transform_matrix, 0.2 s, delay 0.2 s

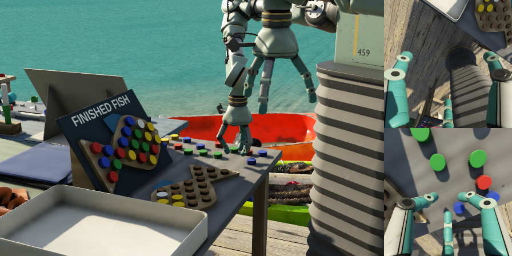R 181 -436 46, 0 0 -100, -87 50 0, 44, tips 0 -30 147, 26 15 147, -26 15 146. L 452 -7 340, 0 0 -100, 0 -100 0, 142, tips 0 82 147, 71 -41 147, -71 -41 147. Base. Camera 1198 739 601, -56 -78 -30, -81 58 -1
right matrix: -0.501 -0.866 0.002 0.181 -0.866 0.501 -0.003 -0.436 0.001 -0.003 -1.000 0.046; gripper: 0.044; thumb: 0.000 -0.030 0.147; index: 0.026 0.015 0.147; middle: -0.026 0.015 0.146
left matrix: 1.000 0.000 -0.002 0.452 0.000 -1.000 0.002 -0.007 -0.002 -0.002 -1.000 0.340; gripper: 0.142; thumb: 0.000 0.082 0.147; index: 0.071 -0.041 0.147; middle: -0.071 -0.041 0.147
base: 0.000 0.000 0.000

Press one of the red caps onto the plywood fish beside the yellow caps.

right matrix: -0.505 -0.863 0.002 0.103 -0.863 0.505 -0.001 -0.470 0.000 -0.002 -1.000 0.038; thumb: 0.000 -0.030 0.146; index: 0.026 0.015 0.146
